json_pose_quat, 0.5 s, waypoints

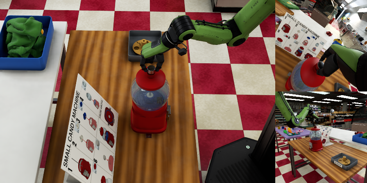R 516 -279 325, 0 0 -100, 89 -46 0, 15, tips 12 26 125, 18 66 125, 6 44 69, -10 42 61. Base. Camera 991 616 1406, -27 -58 -77, -91 41 1
{"arm": {"position": [0.516, -0.279, 0.325], "rotation": [0.001, -0.854, -0.520, -0.002], "gripper": 0.015, "thumb": [0.012, 0.026, 0.125], "index": [0.018, 0.066, 0.125], "middle": [0.006, 0.044, 0.069], "ring": [-0.010, 0.042, 0.061]}, "base": [0.000, 0.000, 0.000]}

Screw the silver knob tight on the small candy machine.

{"arm": {"position": [0.516, -0.280, 0.325], "rotation": [-0.001, -0.858, -0.514, 0.001], "gripper": 0.021, "thumb": [0.012, 0.022, 0.125], "index": [0.018, 0.071, 0.125], "middle": [0.006, 0.045, 0.068]}}
